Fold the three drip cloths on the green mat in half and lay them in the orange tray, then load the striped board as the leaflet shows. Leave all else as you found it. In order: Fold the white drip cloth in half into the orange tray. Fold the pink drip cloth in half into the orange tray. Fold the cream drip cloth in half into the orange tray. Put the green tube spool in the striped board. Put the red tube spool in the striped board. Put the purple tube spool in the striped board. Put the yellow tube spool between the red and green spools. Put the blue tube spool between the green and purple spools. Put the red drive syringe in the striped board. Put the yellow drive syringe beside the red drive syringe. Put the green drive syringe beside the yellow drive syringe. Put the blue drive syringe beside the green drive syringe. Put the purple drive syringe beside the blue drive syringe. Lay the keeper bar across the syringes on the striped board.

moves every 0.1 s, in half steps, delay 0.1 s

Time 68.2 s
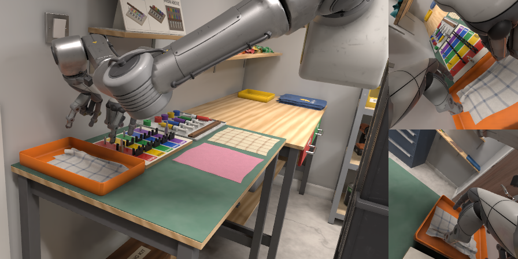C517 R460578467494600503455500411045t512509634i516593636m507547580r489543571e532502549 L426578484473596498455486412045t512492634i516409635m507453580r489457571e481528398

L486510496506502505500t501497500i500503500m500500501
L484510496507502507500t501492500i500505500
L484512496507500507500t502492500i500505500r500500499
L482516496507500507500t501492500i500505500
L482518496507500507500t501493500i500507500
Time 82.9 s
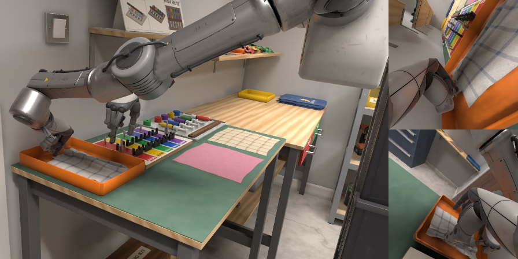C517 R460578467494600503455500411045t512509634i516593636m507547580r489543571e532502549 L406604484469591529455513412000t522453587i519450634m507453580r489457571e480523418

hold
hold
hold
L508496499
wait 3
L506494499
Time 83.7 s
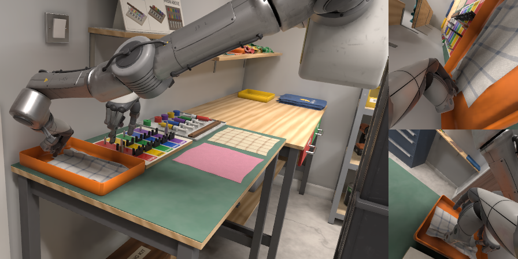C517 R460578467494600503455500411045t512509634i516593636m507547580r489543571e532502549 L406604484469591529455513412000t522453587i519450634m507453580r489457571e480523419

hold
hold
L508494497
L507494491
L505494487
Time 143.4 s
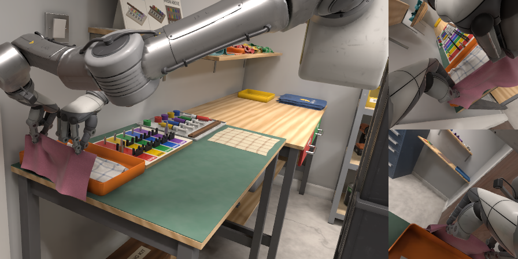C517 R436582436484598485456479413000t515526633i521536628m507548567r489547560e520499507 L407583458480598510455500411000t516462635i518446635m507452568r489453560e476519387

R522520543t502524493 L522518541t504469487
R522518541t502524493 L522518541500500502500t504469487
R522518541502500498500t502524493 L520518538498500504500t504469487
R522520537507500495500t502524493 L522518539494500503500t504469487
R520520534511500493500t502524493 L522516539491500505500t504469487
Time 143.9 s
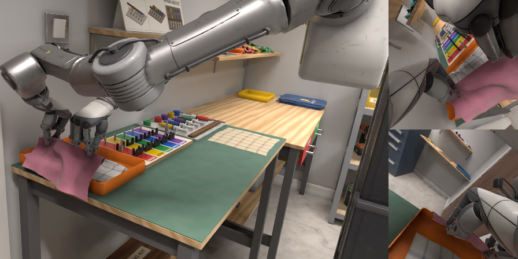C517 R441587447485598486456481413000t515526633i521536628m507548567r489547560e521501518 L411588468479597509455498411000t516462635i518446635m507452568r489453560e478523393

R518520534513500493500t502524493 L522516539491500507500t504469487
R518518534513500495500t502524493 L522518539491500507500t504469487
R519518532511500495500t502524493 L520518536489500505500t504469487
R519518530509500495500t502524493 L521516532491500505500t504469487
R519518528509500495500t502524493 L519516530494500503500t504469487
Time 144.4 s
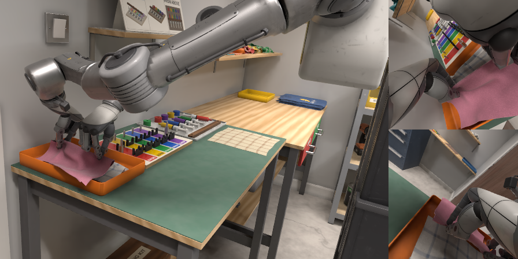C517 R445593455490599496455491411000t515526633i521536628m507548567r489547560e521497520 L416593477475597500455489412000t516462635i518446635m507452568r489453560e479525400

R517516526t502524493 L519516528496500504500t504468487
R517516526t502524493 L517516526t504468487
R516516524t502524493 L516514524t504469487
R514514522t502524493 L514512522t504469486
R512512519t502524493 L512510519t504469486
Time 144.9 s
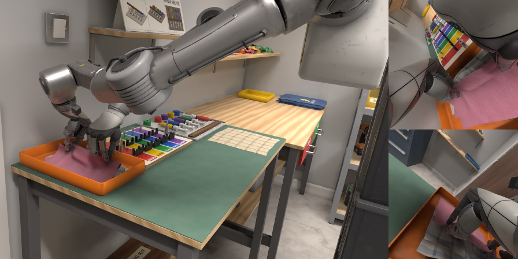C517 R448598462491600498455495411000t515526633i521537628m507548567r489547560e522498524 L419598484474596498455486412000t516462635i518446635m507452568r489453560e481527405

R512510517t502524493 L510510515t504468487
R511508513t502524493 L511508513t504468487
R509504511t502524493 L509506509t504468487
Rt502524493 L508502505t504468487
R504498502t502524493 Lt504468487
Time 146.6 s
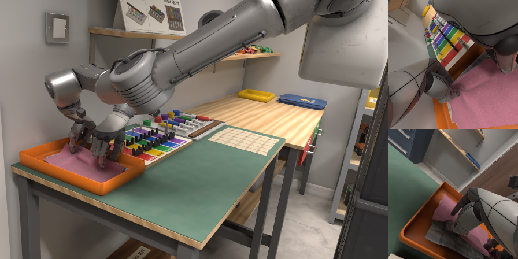C517 R451600467491600499455495411008t516534634i516569636m507547580r489543572e523500529 L421601487474597498455486412000t517460634i517437635m506453580r489456571e482528409

R507496507t500499500i500500499 Lt500503500i500498500
R507494507t500497500i500503500 L504494502t499505500i499496500
R507492509t500499500i500501500 L504492502t500502500
R509490511t499496500i500505500 L506488503t499505500i499494500
R509488511t500499500i500502500 L506486503t500502500i500497501
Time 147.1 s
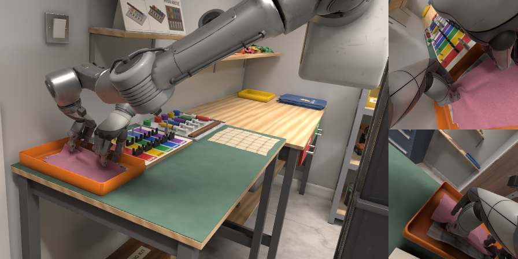C517 R452599468491600499455495411013t515530634i516571635m507548580r489543572e524499531 L421600488474597498455486412008t516467634i517433635m507453581r489457571e482528409

R509486509t499496500i499504500 L504484502t499505500i500495501
R510484505t500498500i500501500 L504482502t500502500i500498500
R510480505t499495500i500504500 L504478500t499505500i499495500
R508476503t500499500i500501500 L506474499t500501500i500499500
R508472501t500496500i500504500 L508470499t500503500i500496500e491488493
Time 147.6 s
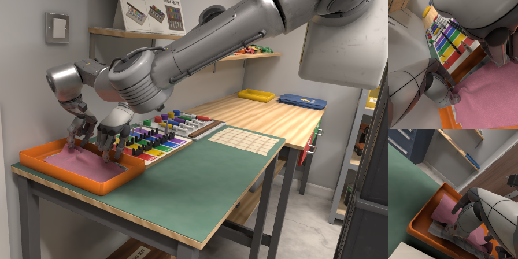C517 R453596470491600499455495411019t514526634i517575635m507548580r489543572e524495535 L422596488474597498455486412016t515472634i516427635m507453581r489457571e481527408

R510470499t500499500i500501500 L508470499t500501500i500499500e491486493
R510470501t500496500i500505500 L506468499502500500500t499504500i499495500
R512468499t500499500i500501500 L506468497504500498500t500502500i500499500
R514466498t499496500i499504500 L509466495506500497500t500504500i500496500
R515464496t500499500i500501500 L507464491509500495500t500501500i500499500
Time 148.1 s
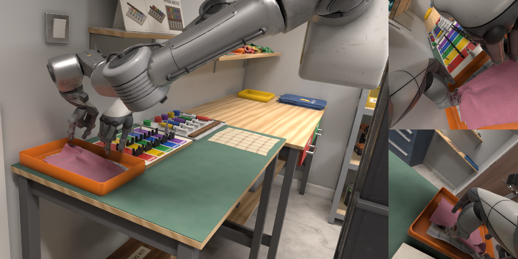C517 R455589470491600499455495411026t514522634i517580635m507548580r489543572e523488538 L423589488474597499455488412022t514476634i516423636m507453581r489457571e480526403

R517464494t500496500i500504500 L509462487511500495500t499504500i499496500
R519462492t500499500i500501500 L512462485511500495500t500501500i500499500
R521460492t500496500i500504500 L514460481511500493500t499504500i500496500
R521460492t499494500i500506500 L514460483509500493500t499507500i500494500
R515474494t499490500i500509500 L509474489506500497500t499510500i500490500
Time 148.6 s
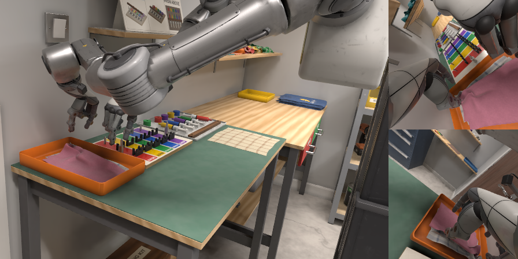C517 R459580468491600499455495411030t513519634i516583635m507548580r489543572e523478541 L425580485478597508455497411027t514479634i517419636m507453581r489457571e479525395

Rt499491500i500508500 L504490496t498511500i500489500
hold
hold
hold
hold
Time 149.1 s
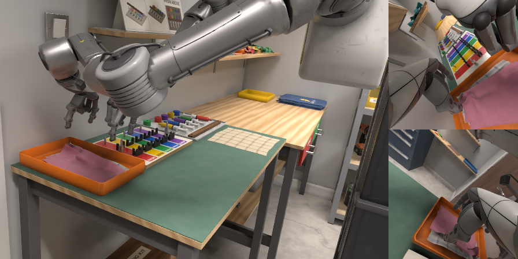C517 R460577467491600499455495411046t512508634i516593635m507548580r489543572e522475541 L425577484480597511455500411046t512492634i516406636m506453581r489457571e480525392

hold
hold
R502498500
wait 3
L500502500t500499500i500501500
L496506500t500497500i500504500m500500499
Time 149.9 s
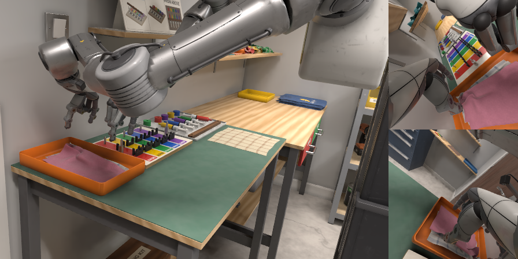C517 R460577467491600499455495411047t512508634i516593635m507548580r489543572e522475541 L426577484480597511455500411047t512492634i516406636m506453581r489457571e480525392

L496508502500500502500t500488500i500513500m500500497r500500498
L496508502t500499500i500501500m501500500r500500501
L496510502t500499500i500501500m500500501r500500501
L494510501502500502500t500499500i500500499r500500501
L496510502t500499500i500504500
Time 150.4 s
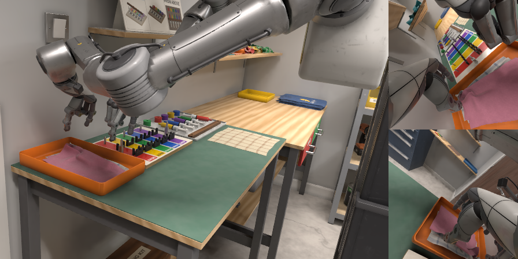C517 R460577467491600499455495411047t512508634i516593635m507548580r489543572e522475541 L424579483479597511455500411039t512488634i516412636m507453580r489457572e480525394

L496510502t501497500i500505500
L496510502500500502500t501497500i500505500
L494510501500500504500t501496500i500505500
L496510502t501494500i500505500
L496510502502500502500t501497500i500505500
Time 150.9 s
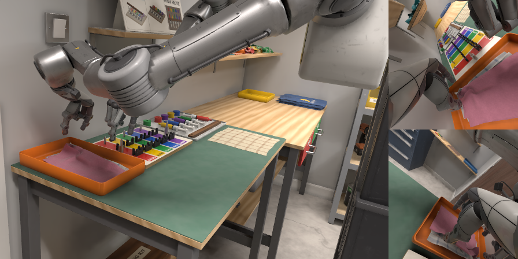C517 R460577467491600499455495411047t512508634i516593635m507548580r489543572e522475541 L421583484478597511454500411032t513483634i517419635m507453580r489457571e480526396

L496512502502500502500t501497500i500504500
L496512502t501496500i500505500
L498512504500500502500t501496500
L498510504t501495500i500505500
L496510504500500502500t501495500
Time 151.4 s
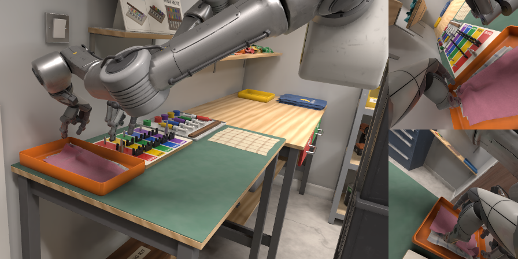C517 R460577467491600499455495411047t512508634i516593635m507548580r489543572e522475541 L420586484477596512454500411022t514477634i517425636m507453580r489457571e480526398

L496512502t501495500i500504500
L496514504t501495500
L496514504t501495500i500504500
L498514504t501495500
L500514502t500495499i500506499m500500499r500500499
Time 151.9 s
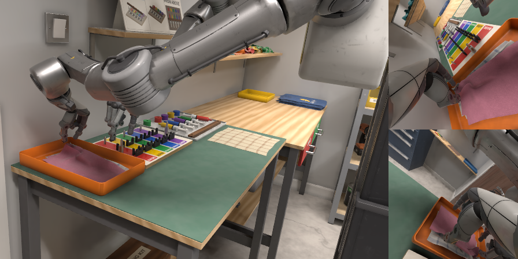C517 R460577467491600499455495411047t512508634i516593635m507548580r489543572e522475541 L418590485476596512454500411012t515470634i517430636m507453580r489457571e480527401

L502514500t501487496i502514495m500500497r500500497
L502514500t500499500i500501500m501500500r499500500
L504518500i499495501m500500501r500500501
L504518502t499506502
L504518500
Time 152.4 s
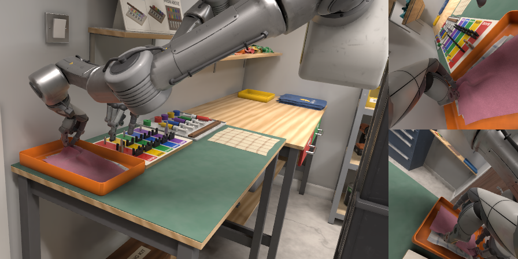C517 R460577467491600499455495411047t512508634i516593635m507548580r489543572e522475541 L417595485476596512454500411003t516464633i517436635m507453580r489457571e481527404

L502516500
L504510500
hold
hold
hold
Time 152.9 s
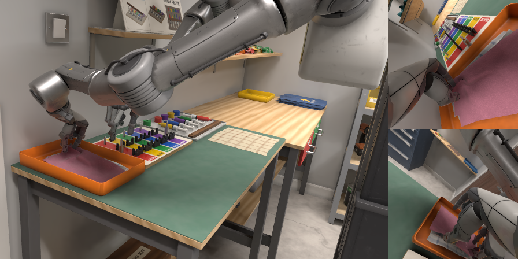C517 R460577467491600499455495411047t512508634i516593635m507548580r489543572e522475541 L417599485476596512454500411007t516466634i517433635m507453580r489457571e481528406

Lt501496500i500502500
Lt501495500i500504500
Lt501495500
Lt500496500i500504500
Lt500496500i500504500
Lt501496500
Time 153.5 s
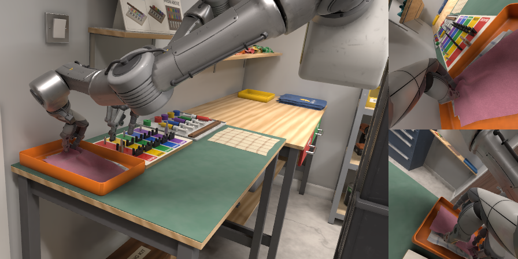C517 R460577467491600499455495411047t512508634i516593635m507548580r489543572e522475541 L417599485476596512454500411000t517461634i517437635m507453580r489457571e481528406

Lt501496500i501504500
Lt501496500i501504500
Lt501496500i501504500
Lt501495500i501505500
Lt501494500i500506499
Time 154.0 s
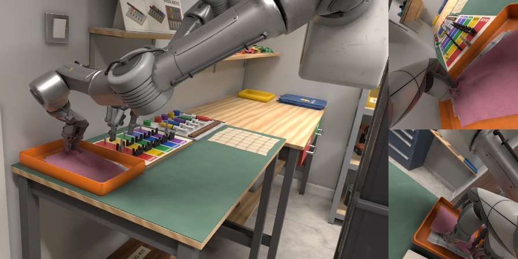C517 R460577467491600499455495411047t512508634i516593635m507548580r489543572e522475541 L417599485476596512454500411000t517457635i518441636m507453580r489457571e481528406

Lt501493499i500507498
hold
Lt502486495i503514495m500500498r500500498
Lt502480493i503520493m500500496r500500497
Lt503478491i504522491r500500497
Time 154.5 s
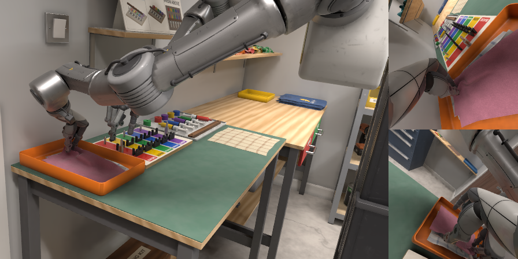C517 R460577467491600499455495411047t512508634i516593635m507548580r489543572e522475541 L417599485476596512454500411000t517456636i518441636m507453580r489457571e481528406

Lt503478492m500500497r500500497
Lt503478492m500500497r500500497
Lt503478492m500500497r500500497
Lt503478492m500500497r500500497
Lt503478492m500500497r500499497
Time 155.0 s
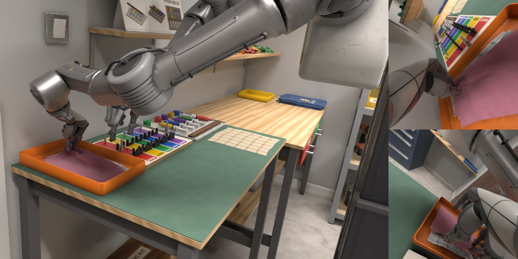C517 R460577467491600499455495411047t512508634i516593635m507548580r489543572e522475541 L417599485476596512454500411000t517456636i517442636m507453574r489456566e481528406

L504494500t503478492m500500497r500499497
L504488500t503478492m500500497
L502482500t503478492m500499497r500499498
L504480500t503478492
L504478502t503478492r500499499
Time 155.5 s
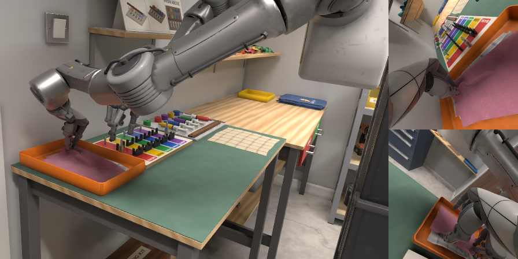C517 R460577467491600499455495411047t512508634i516593635m507548580r489543572e522475541 L417597486476596512454500411000t517456636i517442636m507453569r489455562e481528405

L504480504502500502500t503478492m500499499r500499499
L503484506t503478492
L507492511t503478492
L510496517t503478492
L512498521t503478492
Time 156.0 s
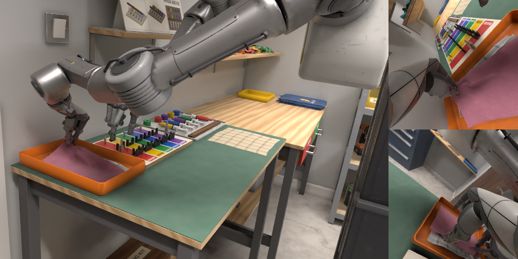C517 R460577467491600499455495411047t512508634i516593635m507548580r489543572e522475541 L417594487475596513454500411000t517456636i517442636m507451568r489454560e481527404

L512502519t503478492
L512506515t503478492
L511510511t503478492
L507512507t503478492
L506512505t503478492
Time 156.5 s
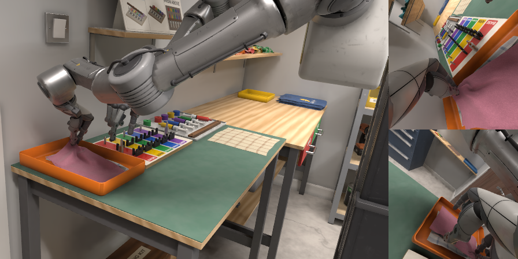C517 R460577467491600499455495411047t512508634i516593635m507548580r489543572e522475541 L419596491475596513454500411000t517456636i517442636m507451568r489454560e482528407

L506510505t503478492
L506506503t503478492
Lt503478492
L504498500t503478492
Lt503478492
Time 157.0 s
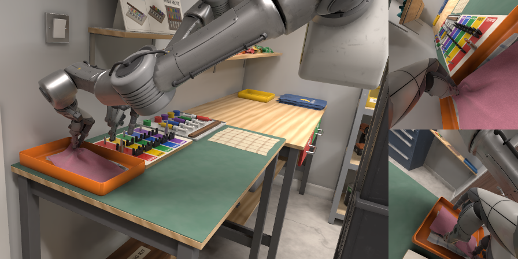C517 R460577467491600499455495411047t512508634i516593635m507548580r489543572e522475541 L420598492475596513454500411000t517456636i517442636m507451568r489454560e482529409

Lt503478492
Lt502480493i503519493m500501501r500500501
Lt501490496i502511496m500501505r500501505
Lt501497498i501504499m500501509r500501506
L504498502t500504498i500497499m500499508r500503508
Lt499506499i499494499m500500507r500502507
Lt499506498i499493498m500501505
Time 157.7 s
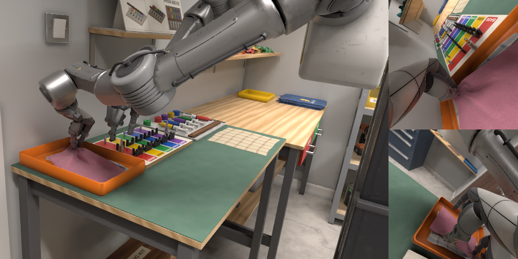C517 R460577467491600499455495411047t512508634i516593635m507548580r489543572e522475541 L420599492475596513454500411000t517459634i518441636m507452576r489456568e482529409

Lt499504500i499495500
Lt500501500i500499500
Lt500501501i500498501
hold
L504496500498498500500t499503500i499496500
hold
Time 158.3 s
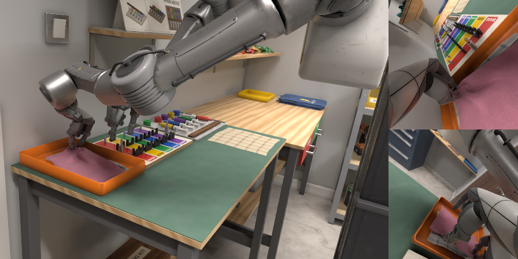C517 R460577467491600499455495411047t512508634i516593635m507548580r489543572e522475541 L420598492475596513454500411004t516464635i517435635m507453581r489457571e482529409

hold
hold
L504496500t500503500i500497500
L504492498
L504486498t500503500i500496500
L504480498t500503500i500497500
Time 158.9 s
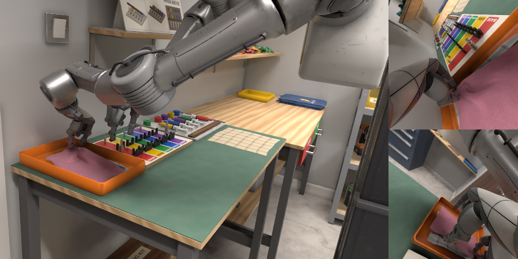C517 R460577467491600499455495411047t512508634i516593635m507548580r489543572e522475541 L420598492475596512455500411010t515468634i517431635m507453581r489457571e482529409

L504478498t499503500i499496500
L504478498t499504500i499496500
L504476496
L505474494t499504500i500495500
L507472493i500497500
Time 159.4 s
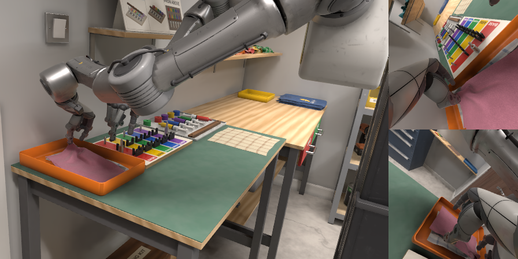C517 R460577467491600499455495411047t512508634i516593635m507548580r489543572e522475541 L420593492475596512455499411018t515473634i516426635m507453581r489457571e482528406

L507470491t499505500i500495501
L507468491t500502500i500498500
L507468489t499505500i500495500
L509470489t500502500i500498500
L511470489498500498500t499505500i500495500
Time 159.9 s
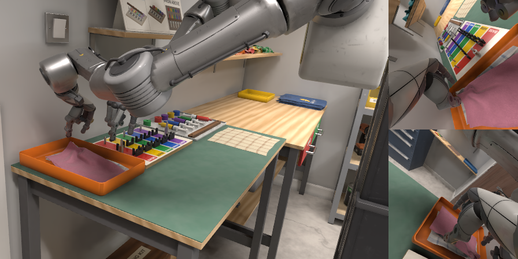C517 R460577467491600499455495411047t512508634i516593635m507548580r489543572e522475541 L421586489475596512455499411025t514478634i516420635m507453581r489457571e481528401

L513472487498500496500t500502500i500499500
L516472486498502496500t499505500i500496500
L518472482498500496500t500502500i500499500
L520472482497500494500t499505500i500495500e492486483
L518478486t499506500i500493500
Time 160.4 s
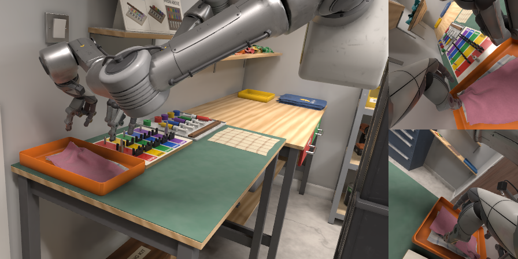C517 R460577467491600499455495411047t512508634i516593635m507548580r489543572e522475541 L424579486477597511455500411033t513484634i516415635m507453581r489457571e480526395

Lt499508500i500492500
hold
L502498500
Li500499500
R510496499t500499500i500502500 L508498499
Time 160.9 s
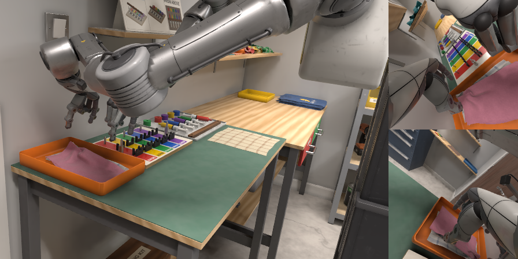C517 R460577467491600499455495411047t512508634i516593635m507548580r489543572e522475541 L426577484480597510455500411046t512492634i516407635m507453581r489457571e480525392

R520496498 L520498498500500498500t500499500
R530496499i500501500 L534496498498500498500
R540498498500500498500 L544496499498500498500
R551498497 L552498500498500496500i500501500
R559498498500500496500 L560498501498500496500t500499500i500504500m500500499
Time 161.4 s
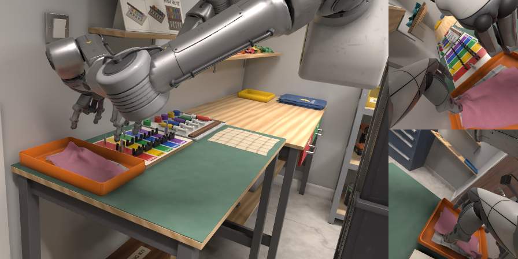C517 R465577467492600499455495411048t511507634i516595635m507548580r489543572e523474543 L431577483481598509455499411046t512491634i516407635m507453581r489457571e481527389

R566498501500500496500 L566498501498502496500t500494500i500508500m500500497r500499498
R570498502500500496500 L572498502497502494500t500500499i499500500m500500499r500499500
R576498506500500496500 L578498504497500494500t500500499i500497500m500500501r500500501
R580500509501500494500 L582498509497500494500t500502500i500496500
R581498513 L585500513497500492500
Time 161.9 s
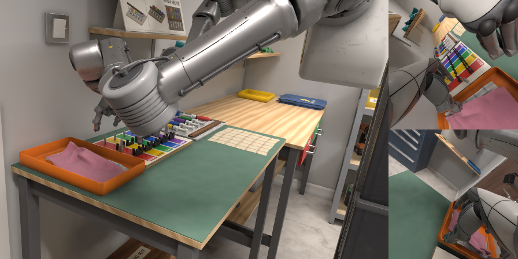C517 R482577467495600499454497411048t511507634i516595635m507548580r489543572e526472550 L448577483485599507455500411043t512490634i516409636m507453579r489456571e485531384

R583498515501500494500 L584498519497500492500
R584500521 L584498525497500492500t500499500i500502500r500500499
R584500527501498494500 L583498531497502492500t500493500i500508500m500500498r500500498
R583500533 L583500535497502494500t500499500i500501500m500500499r500500499
R582502537 L580502539496500496500t500497500i500504500
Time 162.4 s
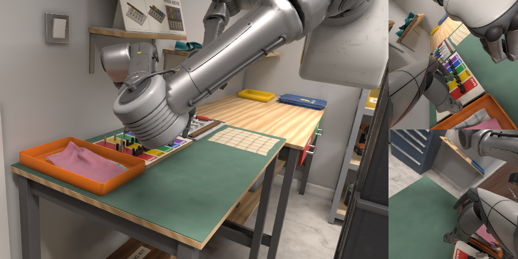C517 R503577471498600500454499411048t511507634i516595635m507548580r489543572e532471559 L469577488491600505455500411041t512489634i516411636m507453580r489457571e490537384

R582506541e539510549 L582504543498500496500i501501500
R582510545e543512549 L581506547498500496500t500499500i501500500m500500501e523528543
R581514547 L579508549498500496500t500501500i500497500r500500501
R581518549500500498500 L579512551498500496500t500502500
R577516551 L575512552
